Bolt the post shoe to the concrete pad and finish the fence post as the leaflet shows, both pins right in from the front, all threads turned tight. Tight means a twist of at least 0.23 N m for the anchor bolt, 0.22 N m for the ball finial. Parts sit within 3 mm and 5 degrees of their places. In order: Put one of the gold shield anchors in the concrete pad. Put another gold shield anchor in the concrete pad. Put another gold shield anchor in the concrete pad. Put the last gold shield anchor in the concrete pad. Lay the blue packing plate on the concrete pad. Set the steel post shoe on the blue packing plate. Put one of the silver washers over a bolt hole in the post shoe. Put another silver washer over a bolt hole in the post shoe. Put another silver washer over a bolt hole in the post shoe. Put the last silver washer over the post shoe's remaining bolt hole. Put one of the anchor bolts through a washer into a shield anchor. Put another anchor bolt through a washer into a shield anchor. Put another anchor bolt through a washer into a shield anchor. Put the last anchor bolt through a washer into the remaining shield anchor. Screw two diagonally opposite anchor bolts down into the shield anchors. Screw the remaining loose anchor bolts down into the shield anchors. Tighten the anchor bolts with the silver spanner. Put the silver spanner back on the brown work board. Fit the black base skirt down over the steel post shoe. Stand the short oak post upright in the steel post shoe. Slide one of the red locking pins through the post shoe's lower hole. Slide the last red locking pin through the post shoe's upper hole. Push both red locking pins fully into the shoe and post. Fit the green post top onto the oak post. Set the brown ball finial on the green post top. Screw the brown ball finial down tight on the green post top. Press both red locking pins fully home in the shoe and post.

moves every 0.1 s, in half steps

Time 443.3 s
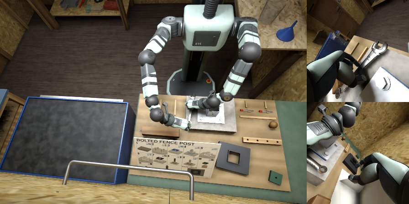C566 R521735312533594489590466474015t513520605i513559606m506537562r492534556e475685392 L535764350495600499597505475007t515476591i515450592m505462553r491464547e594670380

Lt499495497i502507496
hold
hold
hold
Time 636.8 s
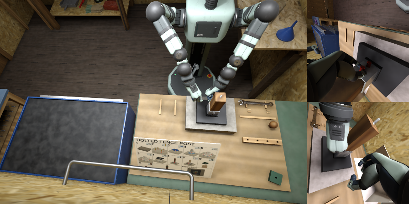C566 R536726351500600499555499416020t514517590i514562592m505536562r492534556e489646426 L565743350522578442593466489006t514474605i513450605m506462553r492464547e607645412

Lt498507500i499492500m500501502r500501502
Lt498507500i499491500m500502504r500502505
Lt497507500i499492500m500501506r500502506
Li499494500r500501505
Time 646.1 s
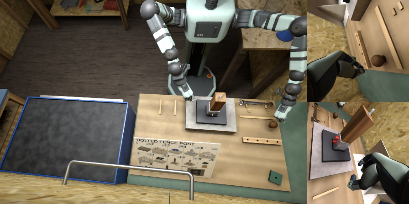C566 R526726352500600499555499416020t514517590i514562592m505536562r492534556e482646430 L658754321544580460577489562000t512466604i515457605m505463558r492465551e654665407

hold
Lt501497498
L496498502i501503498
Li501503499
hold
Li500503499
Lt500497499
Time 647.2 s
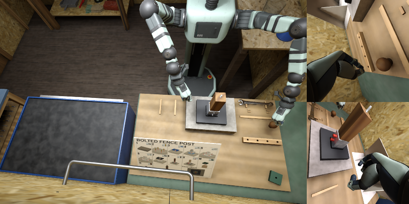C566 R521725351500600498552499414020t514517590i514562592m505536562r492534556e480646429 L652754315542580458580490559000t512466603i515457605m505463558r492465551e651665400

B538502449
B543502442
L497496503 B545502439
B543502441
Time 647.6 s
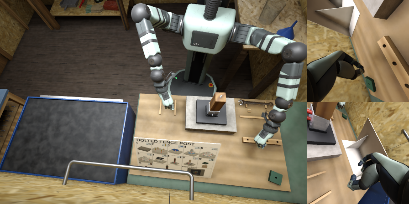C566 R496727341500600499536499407020t514517590i514562592m505536562r492534556e470647427 L619755283535580452589489545000t512466603i515457605m505463558r492465551e633665368

B539502447
B532501456
B522501470
B511501485
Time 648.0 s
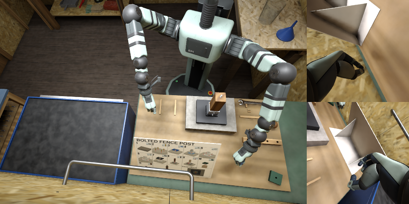C566 R476727338500600499524499403020t514517590i514562592m505536562r492534556e462646427 L590755264528580447594489533000t512466603i515457605m505463558r492465551e616664347

hold
hold
hold
hold
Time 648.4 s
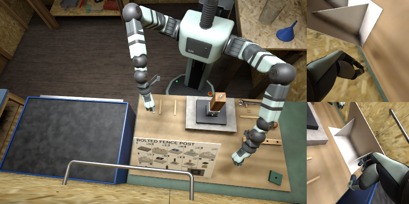C566 R476726339500600499523499403020t514517590i514562592m505536562r492534556e462646427 L590754264527580447594489532000t512466603i515457605m505463558r492465551e615664346

hold
hold
R500498503
hold
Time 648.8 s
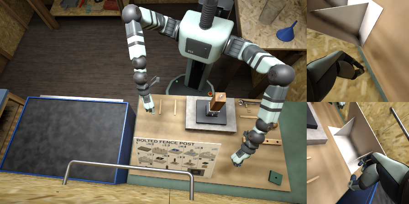C566 R475727338500600499523499403020t514517590i514562592m505536562r492534556e462646426 L589755263527580447594489532000t512466603i515457605m505463558r492465551e615665345

hold
hold
Lt500499500i500499500m500500501
Lt500510502i500486503m500500513
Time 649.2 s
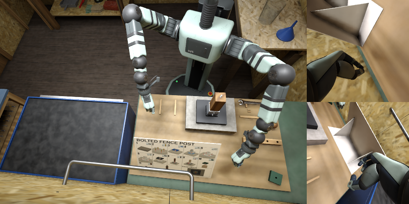C566 R475726338500600499523499403020t514517590i514562592m505536562r492534556e462646426 L589754263527580447594489532000t512466603i515457605m505463558r492465551e615665345

Lt499527503i500467502m499488534r500501501
Lt500537501i504462500m499462544r500501503
Lt501535497i505468496m500452531r500501504
hold
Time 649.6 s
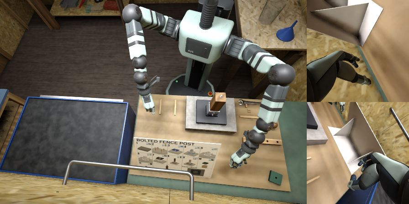C566 R476726338500600499523499403020t514517590i514562592m505536562r492534556e462646426 L589754263527580447594489532052t512496606i517422607m504441601r492466553e615665345

Lm501482500
Lm501490500
Lt500501500
Li500501500m500497500
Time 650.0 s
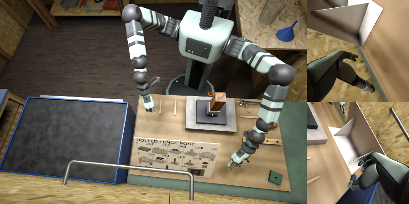C566 R475726338500600499523499403020t514517590i514562592m505536562r492534556e462646426 L589754263527580447594489532081t513511603i520410604m505411605r492466555e615665345

Lt500495502m500501500
L511500499502494501500i500504501m500504500
L529502494502488504500t500497501i500505501m500502500
L549504489502480507500t500498500i500503501
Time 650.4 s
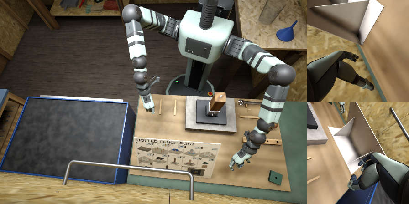C566 R475726338500600499523499403020t514517590i514562592m505536562r492534556e462646426 L592755263529581449593490536081t513507604i520414605m505413605r492466555e616665345

L564506484503472508500t500499500m500502500
L572506481503468508500
L574506479505468510500
L576508479504466511500
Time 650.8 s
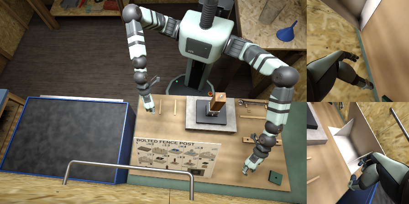C566 R476726338500600499523499403020t514517590i514562592m505536562r492534556e462646426 L607757258533585459583494556078t513506604i520415605m505415605r492466555e621669345

L576508479504466511500
L578508480505466510500
L578508480503466508500
L575506480503468508500
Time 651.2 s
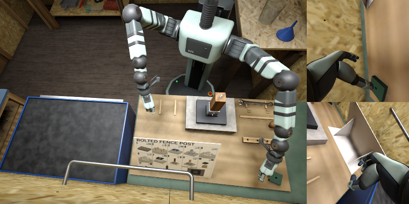C566 R476726338500600499523499403020t514517590i514562592m505536562r492534556e462646426 L623759253536589470568498573078t513506604i520415605m505415605r492466555e626676344

L574506479504468511500
L571508482503468508500
L564506484503472508500
L546512490502480507500
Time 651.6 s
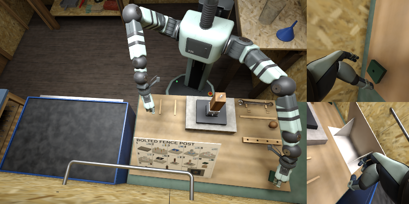C566 R476726338500600499523499403020t514517590i514562592m505536562r492534556e462646426 L641762248534592483546499589078t513506604i520415605m505415605r492466555e627686342

L524520497500490503500
L507516501500496500500
hold
hold
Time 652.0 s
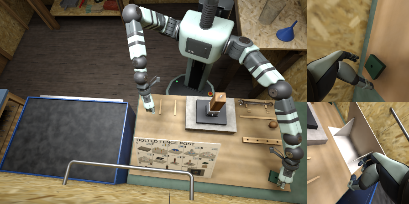C566 R476726338500600499523499403020t514517590i514562592m505536562r492534556e462646426 L644765247534593485542499591078t513506604i520415605m505415605r492466555e627692341

hold
hold
L496514502
L492532501497502500500
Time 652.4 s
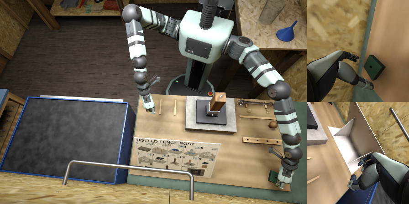C566 R476726338500600499523499403020t514517590i514562592m505536562r492534556e462646426 L644768247534593485542499591078t513506604i520415605m505415605r492466555e626693340

L493538502
L496532502
L497526503
L499522504
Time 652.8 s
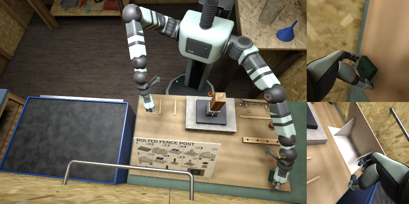C566 R476726338500600499523499403020t514517590i514562592m505536562r492534556e462646426 L643775247534593484542500591078t513506604i520415605m505415605r492466555e625700340

L499514504
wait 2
Lt500497500i500502500m500502500
Lt500494500i500505500m500505500
Lt500491500i500508500m500508500
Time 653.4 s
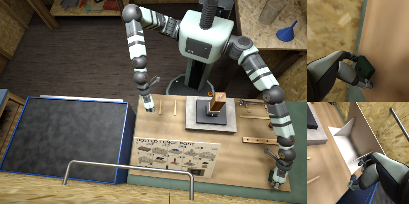C566 R476726338500600499523499403020t514517590i514562592m505536562r492534556e462646426 L643777246534593484543500591075t513504604i520417606m505416605r492466555e625702340

Lt500490500i500509500m500510500
Lt500489500i500510500m500511500
Lt500494500i500504500m500505500
Lt500499500i500499500m500500499
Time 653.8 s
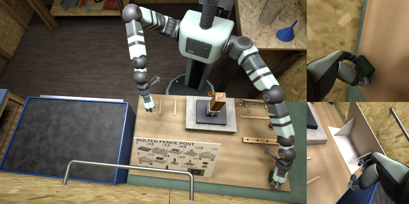C566 R476726338500600499523499403020t514517590i514562592m505536562r492534556e462646426 L643777246534593484543500591056t513495604i520426605m505426605r492466555e625702340

Lt500493500i500501500m500502500r500500499
Lt500487499i500505500m500505499r500500498
Lt500484499i500508500m500508499r500500497
hold
Li499508500m500509499r500500498
Lt501485499r500500498
Lr500500498
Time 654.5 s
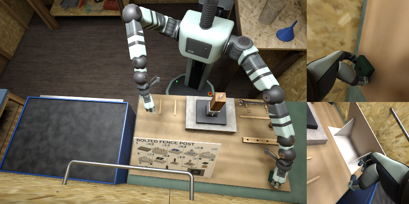C566 R476726338500600499523499403020t514517590i514562592m505536562r492534556e462646426 L643777246534593484543500591053t513493605i520427605m505427605r492466551e625702340

hold
Lr500500498
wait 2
L499494507r500499498
hold
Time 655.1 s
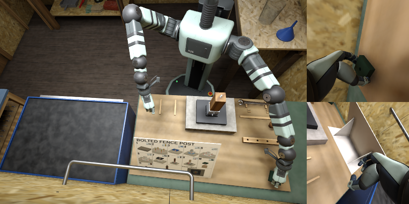C566 R476726338500600499523499403020t514517590i514562592m505536562r492534556e462646426 L643776247534593484542500591053t513493605i519427606m505427605r492466548e625702340

hold
hold
L499478504r499499499
L496456505
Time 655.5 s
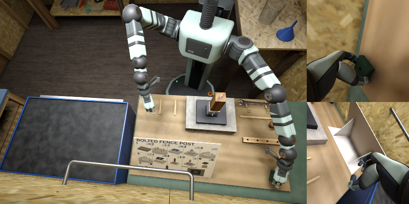C566 R476726338500600499523499403020t514517590i514562592m505536562r492534556e462646426 L643773247534593484543500590053t513493605i519427606m505427605r491465547e625700340

L485444511
L472440518
L453434523e503422515
L443430530
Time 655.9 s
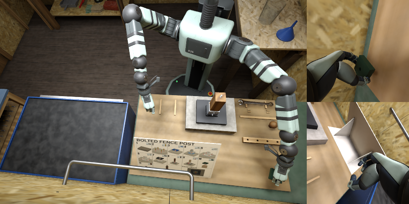C566 R476726338500600499523499403020t514517590i514562592m505536562r492534556e462646426 L637762250534593484543501590053t513493605i519427606m505427605r491464546e627684342

L438426531
L437426533501500498500
L436428532
L434426533
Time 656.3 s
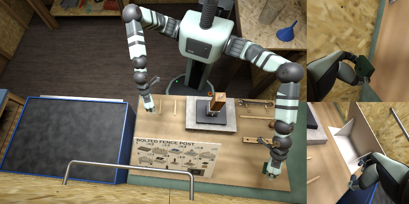C566 R475726338500600499523499403020t514517590i514562592m505536562r492534556e462646426 L622745257534593484543500590053t513493605i519427606m505427605r491464546e625666348

L436428532
L434426533500502500500
L434426533
L434426533
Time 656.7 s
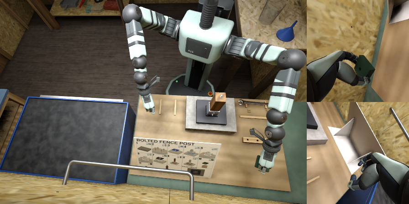C566 R476726338500600499523499403020t514517590i514562592m505536562r492534556e462646426 L607729264534593483544500590053t513493605i519427606m505427605r491464546e620654355

L436428532e472460523
L436430532e470464522
L440434530e468468522
L448440526
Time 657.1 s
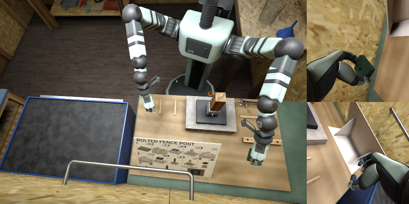C566 R475726338500600499523499403020t514517590i514562592m505536562r492534556e462646426 L595716270534593483544500590053t513493605i519427606m505427605r491464546e615645361

L458450522
L469464518503500500500
L482478511
hold
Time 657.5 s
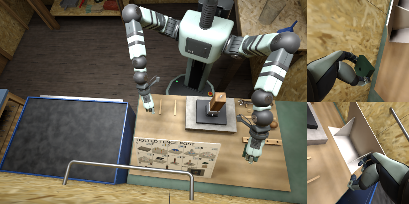C566 R475726338500600499523499403020t514517590i514562592m505536562r492534556e462646426 L588708273534593484544499590053t513493605i519427606m505427605r491464546e611641365

hold
hold
hold
hold
L500500503
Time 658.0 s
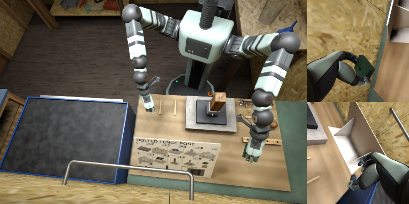C566 R475726338500600499523499403020t514517590i514562592m505536562r492534556e462646426 L588708273534593484544499590053t513493605i519427606m505427605r491464546e611641365

L500500500
hold
hold
hold
B499499501
